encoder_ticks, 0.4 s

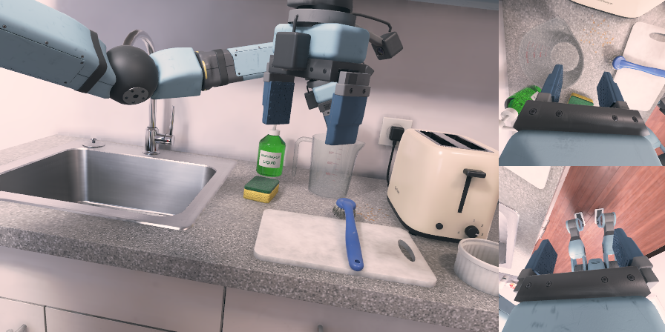R joints 86 14 -81 101 -92 98 -94, 511 22 1168, 0 0 -100, 0 -100 0, 94. L joints 70 17 -38 44 52 -79 -31, 885 288 1099, 36 -24 -90, -66 -75 -6, 58. Torso joints 390. Camera 207 -271 1234, 59 76 -29, 80 -59 10
3031,2213,1124,3192,1001,3167,975,94,2839,2242,1616,2547,2641,1146,1700,58,390

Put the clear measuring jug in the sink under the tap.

3031,2213,1124,3193,1001,3167,975,94,2843,2235,1616,2527,2638,1159,1694,58,390
